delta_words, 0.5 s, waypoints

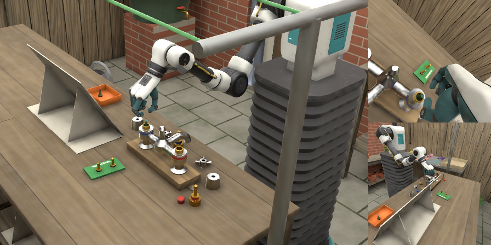R -113 798 1388, 0 100 0, -71 0 -70, 11, tips 18 29 106, 18 65 107, 6 44 74, -10 40 66, -22 39 60. Base. Camera 949, 1 51 86, 100 -2 0

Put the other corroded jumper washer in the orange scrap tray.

R down 36 near 1t500501500i500500500m500500500l500500499 B500500500
